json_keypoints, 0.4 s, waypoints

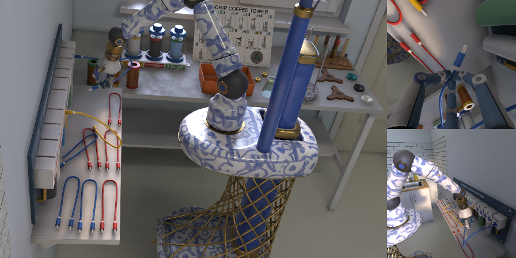R 518 -244 129, 19 -17 -97, 45 -86 24, 0, tips 0 -9 144, 4 6 142, -7 4 142. Base. Camera 508 1518 1253, -17 -79 -59, -98 11 14
{"arm": {"points": [496.0, -223.0, 245.4, 513.6, -234.9, 126.8, 522.8, -252.4, 131.7], "thumb": [0.0, -9.2, 143.9], "index": [3.9, 6.0, 142.5], "middle": [-7.0, 4.5, 142.3]}, "base": [0.0, 0.0, 0.000]}

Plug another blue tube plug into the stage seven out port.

{"arm": {"points": [500.5, -268.8, 282.0, 522.6, -268.4, 163.6, 524.5, -289.4, 165.7], "thumb": [0.0, 4.7, 135.8], "index": [-9.9, -5.8, 131.3], "middle": [8.4, -4.6, 131.8]}, "base": [0.2, 0.0, 0.000]}
